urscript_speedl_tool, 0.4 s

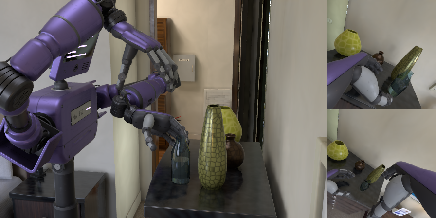R -71 243 1417, 0 100 0, 98 0 -17, 168, tips 26 -19 216, 37 182 218, 7 183 219, -22 184 213, -49 181 180. L 18 530 1562, 28 49 -83, -95 1 -32, 116, tips 27 -11 218, 37 -153 219, 7 -153 219, -22 -154 213, -48 -157 191. Camera 646, 0 23 97, 100 1 0

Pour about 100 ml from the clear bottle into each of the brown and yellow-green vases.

speedl(in_tool([-0.002, -0.001, -0.001, 0.00, 0.00, 0.00]), a=5) # right
rq_move(0) # right
set_thumb([0.000, 0.000, 0.000]) # right
set_index([0.000, 0.000, 0.000]) # right
set_middle([0.000, 0.000, 0.000]) # right
set_ring([0.000, 0.000, 0.000]) # right
set_little([0.000, 0.000, 0.000]) # right
speedl(in_tool([-0.003, 0.025, 0.081, 0.23, 0.13, -0.11]), a=5) # left
rq_move(79) # left
set_thumb([0.000, 0.000, 0.000]) # left
set_index([0.000, 0.000, 0.000]) # left
set_middle([0.000, 0.000, 0.000]) # left
set_ring([0.000, 0.000, 0.000]) # left
set_little([0.000, 0.000, 0.000]) # left
